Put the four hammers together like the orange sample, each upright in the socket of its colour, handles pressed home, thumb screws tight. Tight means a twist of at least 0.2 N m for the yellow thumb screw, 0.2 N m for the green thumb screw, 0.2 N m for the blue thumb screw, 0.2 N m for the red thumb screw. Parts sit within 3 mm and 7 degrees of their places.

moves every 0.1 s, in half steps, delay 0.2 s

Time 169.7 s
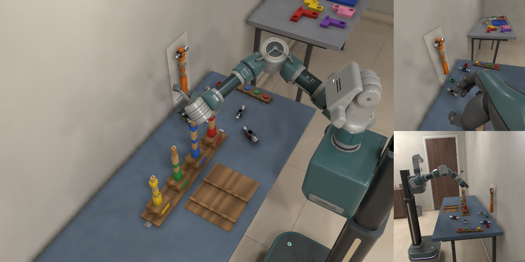C548 R474745514445577534553500585038t515521624i524573625m506573625r490540566l478540559e554690517

B539446500
B537448500
B534452500
B530458500
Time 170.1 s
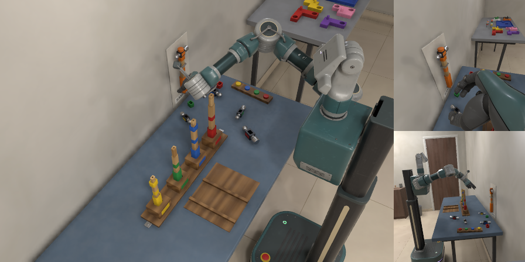C548 R473745543445577534553500585038t515521624i524573625m506573625r490540566l478540559e553690546

B525465500
B520472500
B515479500
B510487500
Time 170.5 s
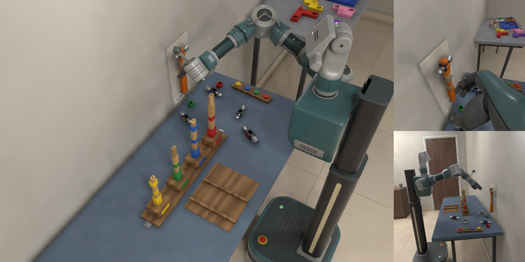C548 R472746562445577534553500585038t515521624i524573625m506573625r490540566l478540559e552690565

hold
hold
hold
hold
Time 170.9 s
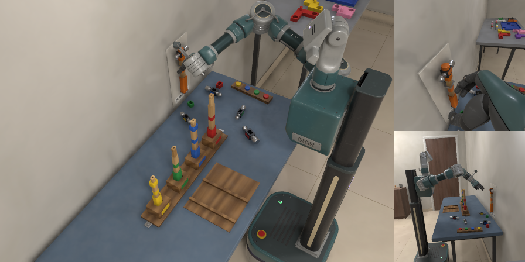C548 R472745566445577534553500585038t515521624i524573625m506573625r490540566l478540559e552690569

hold
hold
hold
hold
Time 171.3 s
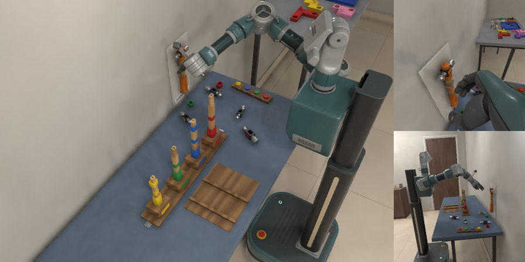C548 R472746566445577534553500585038t515521624i524573625m506573625r490540566l478540559e552690569

R501502498
R503516497
R506536500500502500500
R512566507499510498500
R518590514497516497500
